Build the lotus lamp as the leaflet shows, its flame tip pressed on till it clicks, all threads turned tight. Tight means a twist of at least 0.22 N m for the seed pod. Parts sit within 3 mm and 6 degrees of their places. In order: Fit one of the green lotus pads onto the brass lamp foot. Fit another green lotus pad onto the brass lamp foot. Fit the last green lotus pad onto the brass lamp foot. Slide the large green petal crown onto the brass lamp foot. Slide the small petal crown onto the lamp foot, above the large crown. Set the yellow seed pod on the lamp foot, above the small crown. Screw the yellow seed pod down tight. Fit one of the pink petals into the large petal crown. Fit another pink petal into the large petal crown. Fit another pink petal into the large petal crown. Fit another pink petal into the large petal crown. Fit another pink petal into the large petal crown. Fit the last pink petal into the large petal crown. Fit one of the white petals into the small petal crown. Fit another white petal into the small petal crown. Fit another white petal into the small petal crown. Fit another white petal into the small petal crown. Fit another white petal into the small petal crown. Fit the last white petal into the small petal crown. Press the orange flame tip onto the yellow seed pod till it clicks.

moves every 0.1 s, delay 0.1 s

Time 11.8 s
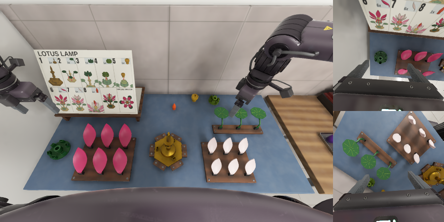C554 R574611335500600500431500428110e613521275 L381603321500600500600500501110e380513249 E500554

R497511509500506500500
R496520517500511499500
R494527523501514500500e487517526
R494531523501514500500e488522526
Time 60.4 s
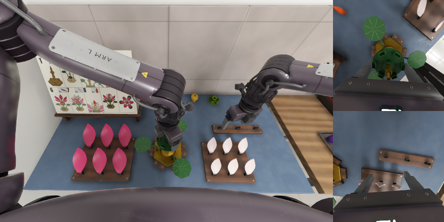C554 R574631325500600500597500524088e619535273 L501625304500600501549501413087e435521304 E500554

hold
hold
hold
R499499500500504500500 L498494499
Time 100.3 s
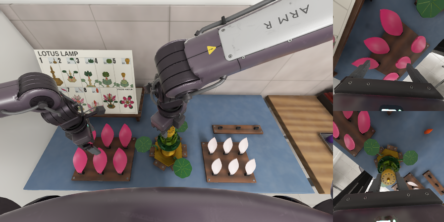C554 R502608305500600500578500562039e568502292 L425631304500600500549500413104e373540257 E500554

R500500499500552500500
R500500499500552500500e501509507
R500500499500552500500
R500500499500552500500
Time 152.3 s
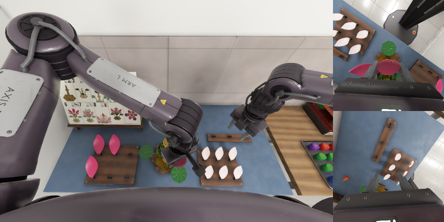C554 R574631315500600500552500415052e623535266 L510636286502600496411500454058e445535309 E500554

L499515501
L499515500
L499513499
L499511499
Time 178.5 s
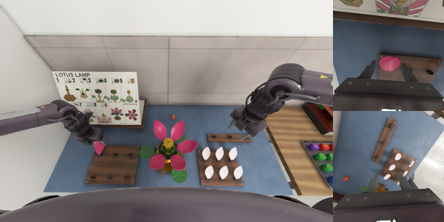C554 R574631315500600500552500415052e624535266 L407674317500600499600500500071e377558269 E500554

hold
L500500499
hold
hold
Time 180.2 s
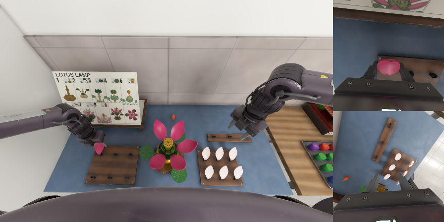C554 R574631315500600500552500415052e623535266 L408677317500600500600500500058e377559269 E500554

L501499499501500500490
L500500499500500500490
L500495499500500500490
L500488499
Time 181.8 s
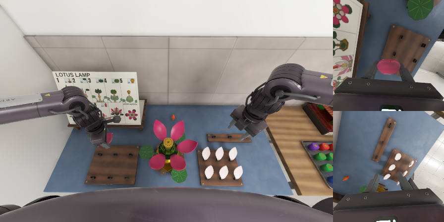C554 R574631315500600500552500415052e623535266 L431651314498600500506500400058e380548274 E500554

L525488495499546500500
L524488495499546501500e514490519
L524488494499546500500e515490518
L524488494499546500500e515490517
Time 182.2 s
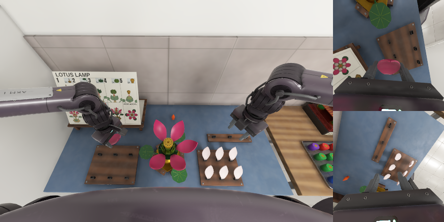C554 R574631315500600500552500415052e623535266 L441647312497600500447499416058e383545280 E500554

L524488494499546500500e518489518
L524488495499546500500
L524489495499546500500
L524488495499546500500
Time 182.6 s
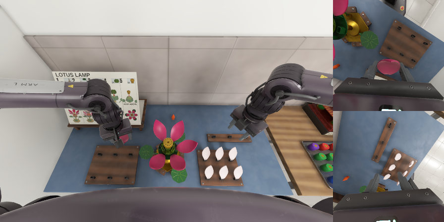C554 R574631315500600500552500415052e623535266 L453641310497600500402497480058e392539289 E500554

L524488494498546500500e523487516
L524489494498545501500
L524489495499545500500
L524488495499546500500
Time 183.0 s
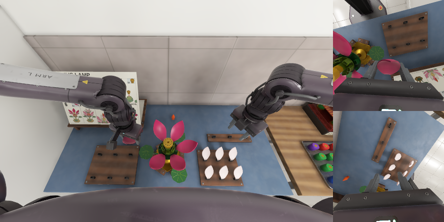C554 R574631315500600500552500415052e623535266 L463636308496600500413497548058e401534295 E500554

L524488495498546500500e525486511
L524488494498546500500e527486510
L523489495498545500500e525486508
L521492495498542500500
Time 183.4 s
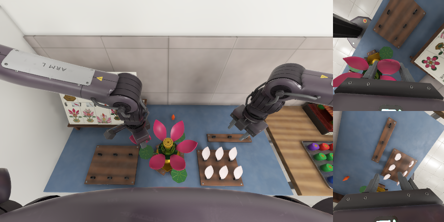C554 R574631315500600500552500415052e623535266 L474631306496600500465498594058e412528300 E500554

L517498496499534500500
L511507497499523500500
L505510497499513500500
L501506498
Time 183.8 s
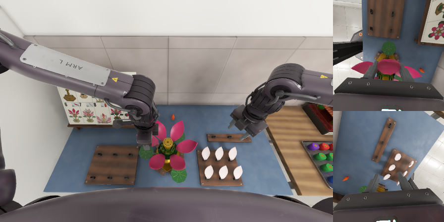C554 R574631315500600500552500415052e623535266 L480633305495600500503500600058e419527302 E500554

hold
hold
L499499499
hold
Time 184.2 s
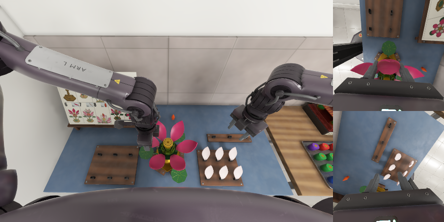C554 R574631315500600500552500415052e623535266 L480634305495600500503500600058e420527302 E500554

hold
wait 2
L498500499
L497500499
hold
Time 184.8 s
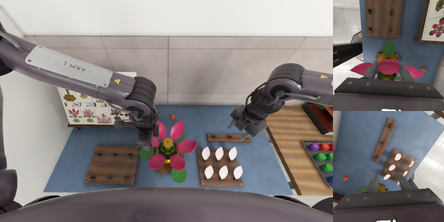C554 R574631315500600500552500415052e623535266 L480634305495600500503500600058e419527302 E500554

hold
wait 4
L500506499
L501512499500501499500
L501515499500501498500
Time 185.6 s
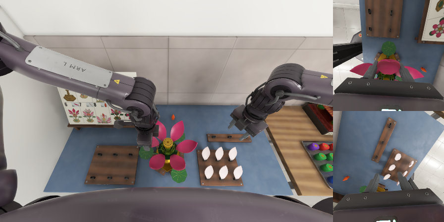C554 R574631315500600500552500415052e623535266 L480636305495600500504500600058e420529303 E500554

L500516499
L499515499
L499513499
L499510498
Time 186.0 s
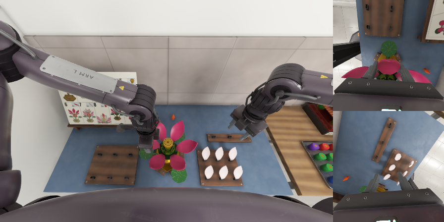C554 R574631315500600500552500415052e623535266 L481643305497600500504500600058e421534305 E500554

L499508499
L499505499
hold
hold
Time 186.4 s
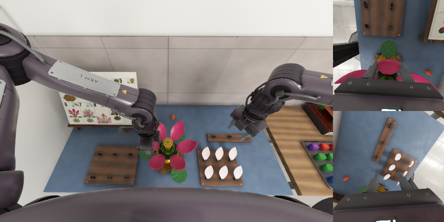C554 R574631315500600500552500415052e623535266 L480646305497600500504500600058e421535305 E500554

R499499499500500500474 L499500499500500500512
hold
hold
hold
hold
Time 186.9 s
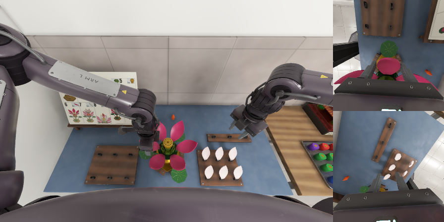C554 R574631315499600500552500415032e623535266 L480646305497600500504500600070e421535305 E500554

hold
R498500498 L499498499
R494504493499503500500 L500491499
R488509487497507499500 L499482499500499500500
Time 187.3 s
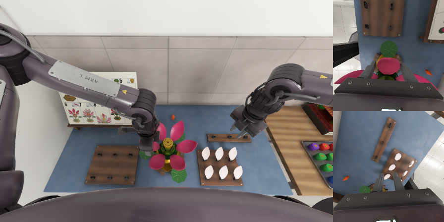C554 R574632314499600500551500414026e623535266 L480645305497600500504500600070e421535305 E500554

R480515478495513499500 L492470499500496500500
R473521471493518499500e492512521 L482463499500490499500
R468526465492521498500 L465472498501480499500
R467528463492522498500 L450487498501472499500e452497471
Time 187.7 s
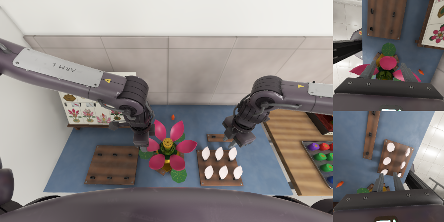C554 R564640304500600491531491405026e620538272 L475632305498600500492500600070e414528301 E500554

R469529466492520497500e483519528 L442496498500468499500e447503464
R474528472493517497500e485525524 L442499498500468499500e448509459
R483524481496511498500 L443501498500471499500e453515455
R492518489498506499500 L444501498500475500500e458516452
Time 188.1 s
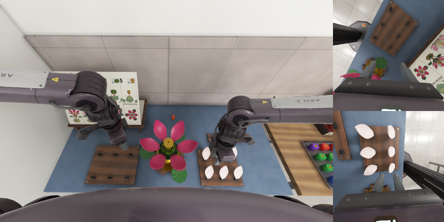C554 R552654290501598479502479402026e613548286 L448630304500600500443500582070e386531279 E500554

R498510495 L448501498500484500500e466517453
L453500498501493500500e475518457
L464500498
R500499499 L477500499500500501500
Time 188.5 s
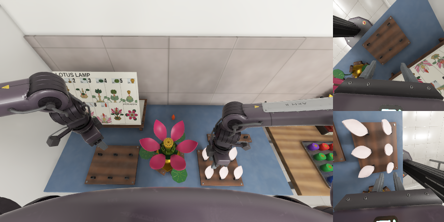C554 R552657289500598479500479402026e612550287 L429631304501600501431500572070e375538262 E500554

L489500500
R501500500
L501499499
hold
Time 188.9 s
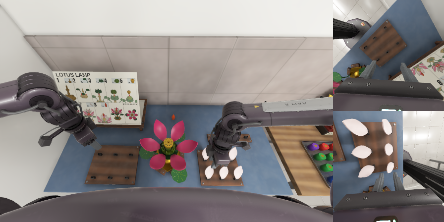C554 R551657289500598479500479402026e611550287 L425631304500600500431500572070e373540257 E500554

hold
hold
L501499499
R499499499
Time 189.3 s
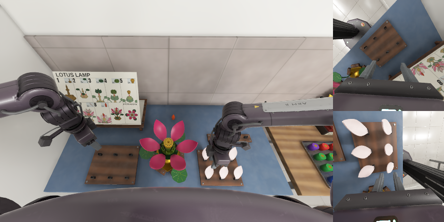C554 R551657289500598479500479402026e612550287 L425631304500600500431500573070e373540257 E500554

L501499499
L501499499
hold
R501500499
R501504498
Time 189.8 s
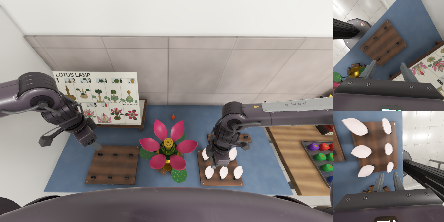C554 R551656289500598479500479402026e611550287 L425631304500600500431500573070e373540257 E500554

R501512497501500501500e502514498 Le501498502
R501521496e502520497
R501527495
R501526494
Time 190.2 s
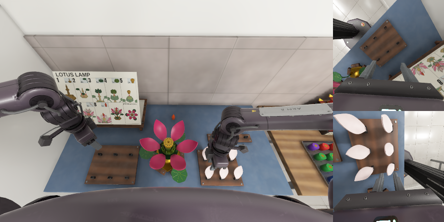C554 R551663288500598479500479402026e612555287 L425631304500600500431500573070e373540257 E500554

R501519495
R500510497
R500504498
hold
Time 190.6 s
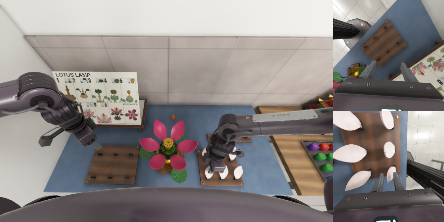C554 R551671286500598479500479402026e610560288 L425631304500600500431500573070e373540257 E500554

hold
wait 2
R500499499500499500474
hold
hold
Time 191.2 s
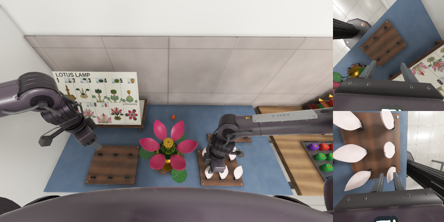C554 R551671286500598479501479402023e610560288 L425631304500600500431500573070e373540257 E500554

hold
hold
hold
R500496500
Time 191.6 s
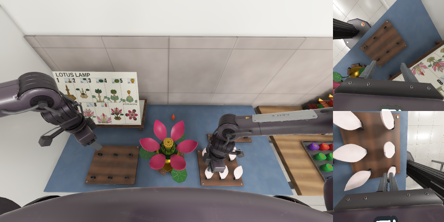C554 R551671286500598479501479402005e610560288 L425631304500600500431500573070e373540257 E500554

R500488500
R500475500
R499464500
R494454501e504477498
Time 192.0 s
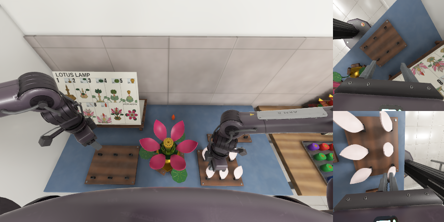C554 R551663287500598480501480402005e612557286 L425631304500600500431500573070e373540257 E500554

R487447504e498474503 Le501498502
R478446508e489471512
R470448511e477464520
R464452514500498500500e467457523 Le501502502
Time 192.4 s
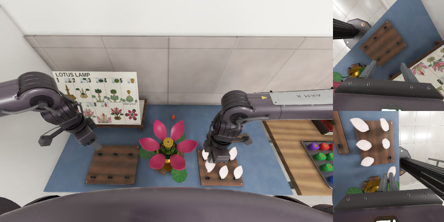C554 R544640290499598480501480402005e611546287 L425631304500600500431500573070e373539258 E500554

R459457515500493500500e462460523
R455462516501486501500e453460521
R453467518502477501500e446463519
R452471520502470501500e442471516
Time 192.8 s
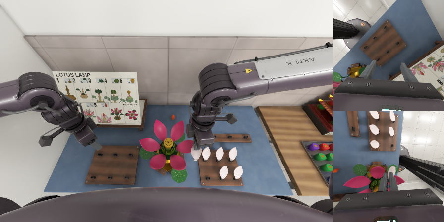C554 R523620298504598482522482404005e588524299 L425631304500600500431500573070e373540257 E500554

R450474521502467501500e439475511
R449477521501466501500e433470502
R449482521501465500500e430473495
R454498519501469500500e436489496
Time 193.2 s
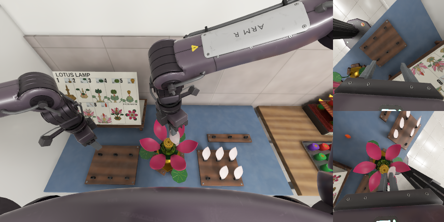C554 R500610308512598487567483428005e559511300 L425631304500600500431500573070e373540257 E500554

R464520515500476500500e447509502
R479530510500484500500e465521508
R493528504500493500500
R501519500
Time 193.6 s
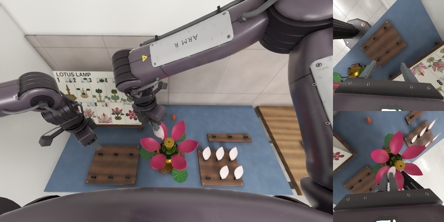C554 R489620313516598490583481448005e544517301 L426631304500600500431500573070e374540257 E500554

R502508498
hold
hold
hold
